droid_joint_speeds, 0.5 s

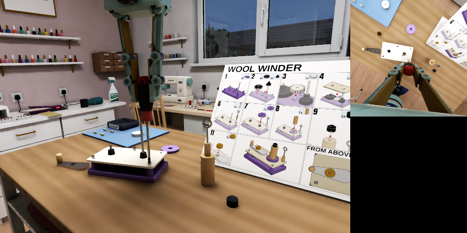R joints -1 22 125 0 34 -12, 610 15 218, 0 0 -100, 23 -97 0, 31. Torso joints 160. Base. Camera 208 -296 270, 84 49 -22, 50 -87 -4

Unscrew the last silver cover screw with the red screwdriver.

[-0.01, 0.00, 0.01, 0.00, 0.00, -1.52, 1.00, 0.000, 0.000, 0.000, 0.000]
